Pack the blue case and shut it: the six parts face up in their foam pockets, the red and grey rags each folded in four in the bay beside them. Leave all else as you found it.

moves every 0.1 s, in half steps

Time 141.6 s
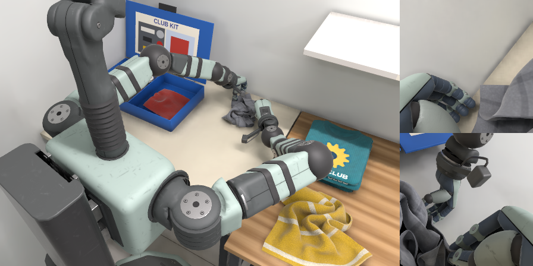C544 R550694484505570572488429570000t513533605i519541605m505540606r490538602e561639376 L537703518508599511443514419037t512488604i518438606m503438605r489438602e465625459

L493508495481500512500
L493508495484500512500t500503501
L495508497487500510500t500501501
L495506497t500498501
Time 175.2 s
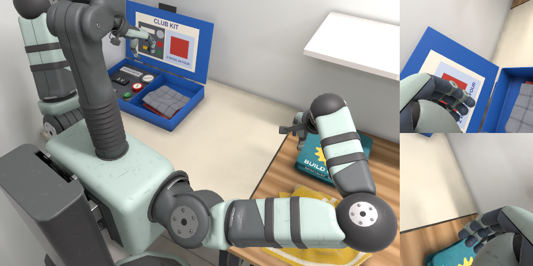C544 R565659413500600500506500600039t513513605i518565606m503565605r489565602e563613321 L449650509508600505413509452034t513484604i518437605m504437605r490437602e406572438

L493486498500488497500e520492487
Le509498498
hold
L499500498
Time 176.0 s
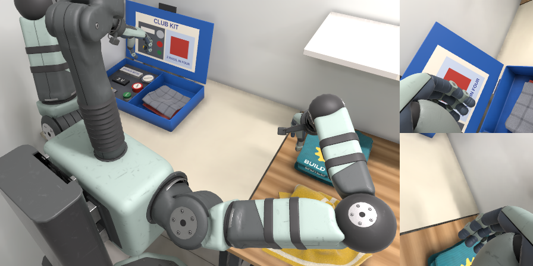C544 R563660412499600499505501600039t513513605i518565606m503565605r489565602e560613319 L445649507508600505416510446034t513484604i518437605m504437605r490437602e405571432

B452495516
B452495516
B460497512
B477498508
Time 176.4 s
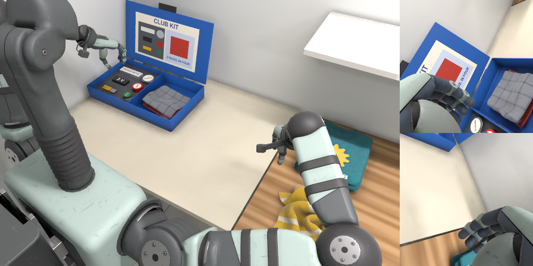C544 R548658398500600500501500600039t513513605i518565606m503565605r489565602e552613308 L426647488509599507419511443034t513484604i518437605m504437605r490437602e392571414

hold
hold
hold
hold
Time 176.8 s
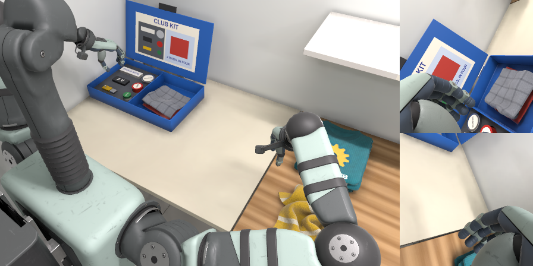C544 R549659400500600499500501600039t513513605i518565606m503565605r489565602e551613308 L427649489508600505419510442034t513484604i518437605m504437605r490437602e391571413

hold
hold
hold
hold
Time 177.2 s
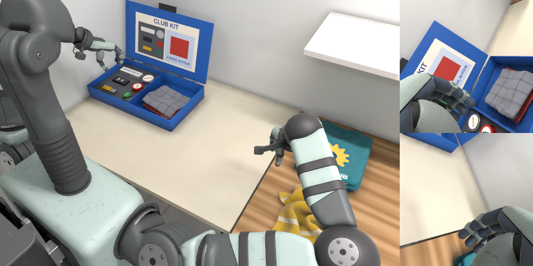C544 R548658398500600500500500600039t513513605i518565606m503565605r489565602e551613307 L425648487509599506419510442034t513484604i518437605m504437605r490437602e390571412

hold
hold
L507486515506496495500t500499500i500501500m500501500r500501500e518502506
L517474535511490489500t500496500i500503500e538504513
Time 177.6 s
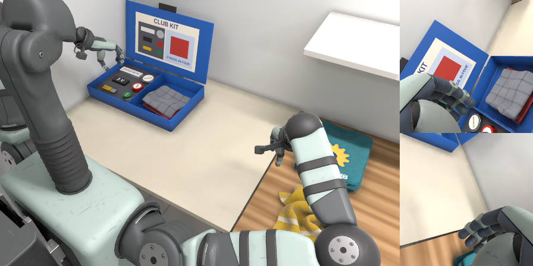C544 R548659398500600500500500600039t513513605i518565606m503565605r489565602e551613307 L426647489510599507420512442034t513484604i518438605m504438605r490437602e392571413

L530464555518484484500t500499500i500501500e553506519
L539456566521482481500e550508522
L541452572524480479500e534510521
L538452572523480477500
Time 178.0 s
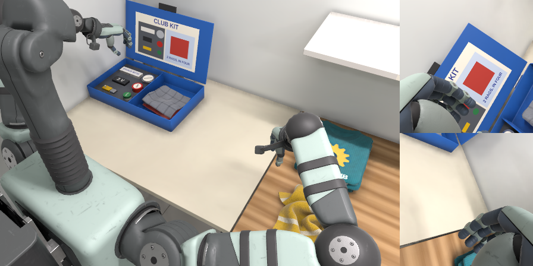C544 R548659399500600500500500600039t513513605i518565606m503565605r489565602e551613307 L434639503520595523430530435031t513482604i518439605m504438605r490438602e401573417

L537452570523480477500
L538452572524480479500
L540454573524478479500
L542456573524478479500
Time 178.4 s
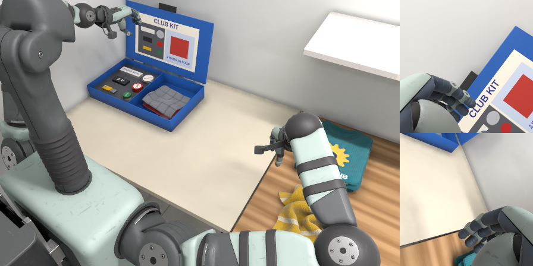C544 R548659399500600500500500600039t513513605i518565606m503565605r489565602e551613307 L443629519529586542446551433032t513483604i518439605m504438605r490438602e404575421

L544462572524480479500
L545468574522482480500
L547478580516488488500
L551488584
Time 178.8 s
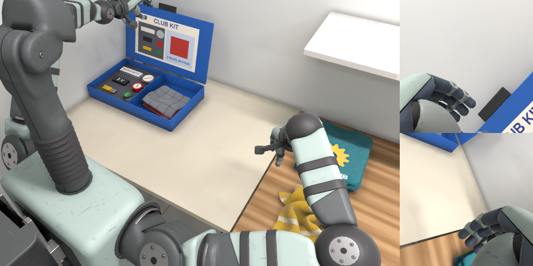C544 R548659398500600500500500600039t513513605i518565606m503565605r489565602e551613307 L453622536534575557462566436032t513483604i518439605m504438605r490438602e411582429

L555498589
L554506588
L543514571
L530522551
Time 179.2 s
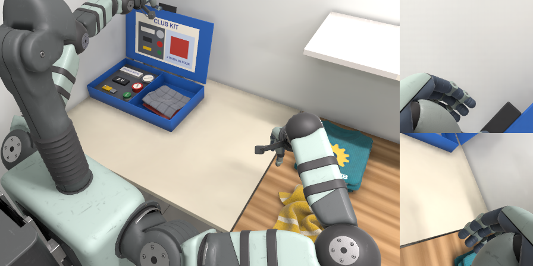C544 R548659399500600500500500600039t513513605i518565606m503565605r489565602e551613307 L465623554533575557462566435032t513483604i518439605m504438605r490438602e416599444

L517528528
L507536512502500499500
L504538505
L501536502
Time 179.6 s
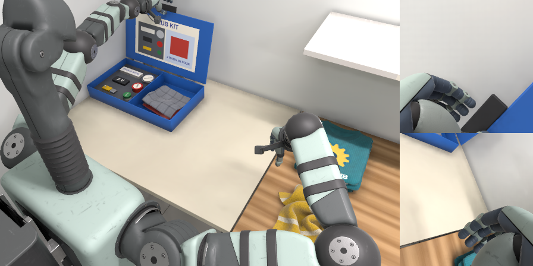C544 R548659398500600500500500600039t513513605i518565606m503565605r489565602e551613307 L467630558534574558463567436032t513483604i518439605m504438605r490438602e418609449

L500522500
hold
hold
hold
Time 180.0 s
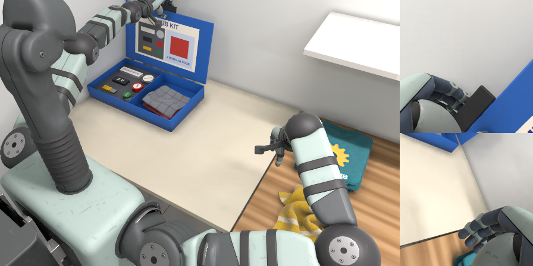C544 R548659399500600500500500600039t513513605i518565606m503565605r489565602e551613307 L468633559534574558463567436032t513483604i518439605m504438605r490438602e418610449

L498498497
L496498495t500499500i500502500m500501500r500501500
L486498476498500501500m500502500r500504500
L473494453t500493499i500505499
L459488428497500502500t501483496i499510498m500504499r500502500
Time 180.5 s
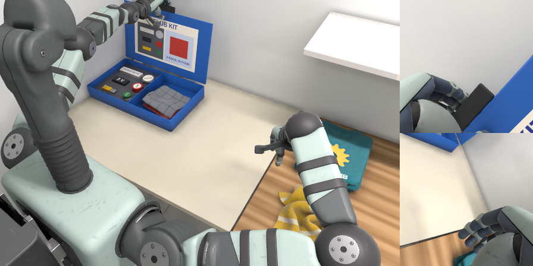C544 R548659399500600500500500600039t513513605i518565606m503565605r489565602e551613307 L465633555533575557462566436028t513481604i518441605m504440605r490441602e417602446

L450490414494500502500t502475492i499514496m500506498r500503499
L447496410492500503500t502479492i499512496m500506498r500504499
L448506411492500503500t499512503i500494501m500499501r500500501
L449514413494500505500t499518505i501492502r500499501
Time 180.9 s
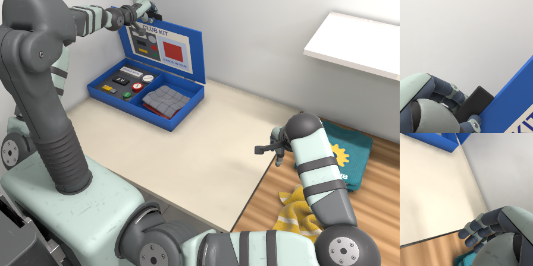C544 R548659398500600500500500600039t513513605i518565606m503565605r489565602e551613307 L455632537532577555461563433006t514465600i517448604m504445603r490444602e413585432

L450522414492500503500t499521505i501492502e488456449
L449532416492500503500t500507502i500498501m500499501
L450538417494500502500t500499500i500501500
L452546423495500504500
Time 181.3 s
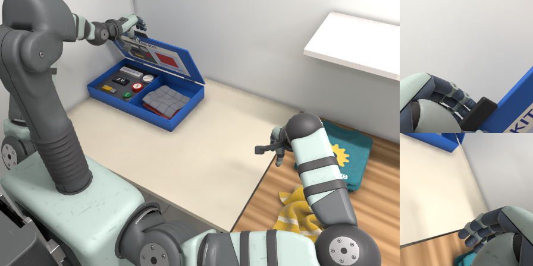C544 R548659398500600500500500600039t513513605i518565606m503565605r489565602e551613307 L445638519530580552460560431028t513482605i518441605m504442605r490442602e409577422

L456554428494500505500
L460562432492500503500
L461566437492500503500t500498500
L463574440492500503500
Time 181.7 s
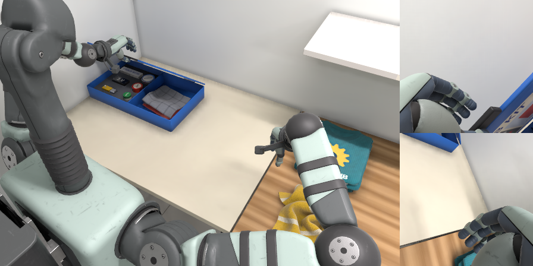C544 R548659399500600500500500600039t513513605i518565606m503565605r489565602e551613307 L436651505528583548458556428025t513480605i518442605m504442605r490442602e405575420

L465580446494500502500
L469586453494500502500t500498499
L472588461494500505500
L477592467494500505500
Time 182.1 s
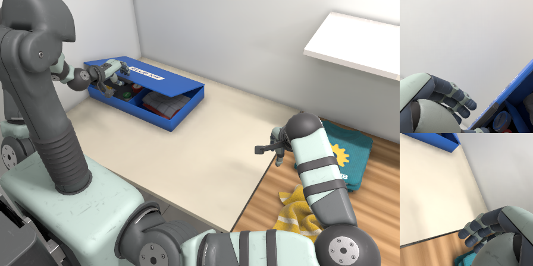C544 R548659399500600500500500600039t513513605i518565606m503565605r489565602e551613307 L430668495526586544457551426024t513479604i518442605m504442605r490442602e399580429

L483588475495500504500
L489570483496500501500
L493546491
L497528492498500501500t499499500
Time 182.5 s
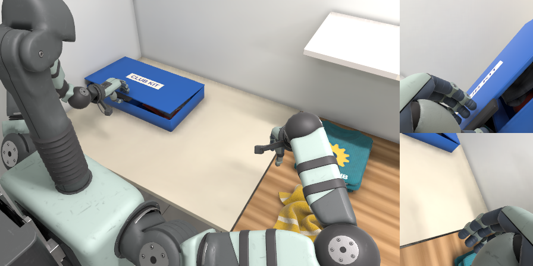C544 R548659399500600500500500600039t513513605i518565606m503565605r489565602e551613307 L428683491525587542456549424024t513479604i518442605m504442605r490442602e393590440

L498522494
L498518497
L498520497498500501500
L498520497
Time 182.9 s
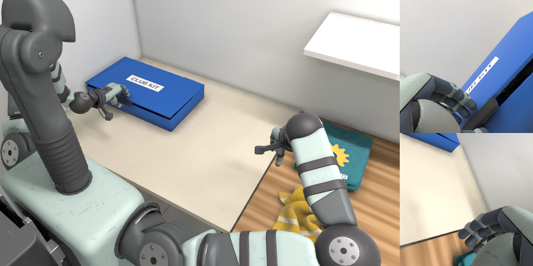C544 R548659399500600500500500600039t513513605i518565606m503565605r489565602e551613307 L428688490524588541456548424023t512478604i518442605m504442605r490442602e392594443

L498520497t501501500
L498516497
Lm500502500
hold
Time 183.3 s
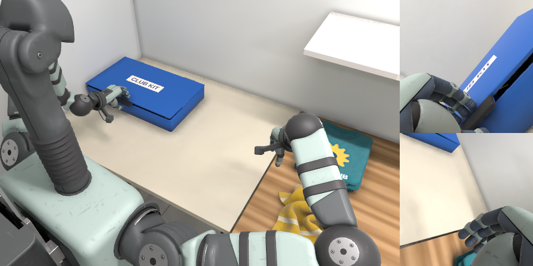C544 R548658398500600500500500600039t513513605i518565606m503565605r489565602e551613307 L428689490524587542456548424025t513479604i518442605m503440605r490442602e392596445

Li500501500m500503500
hold
L497512500m500503501
L497514500i500501500m500503501
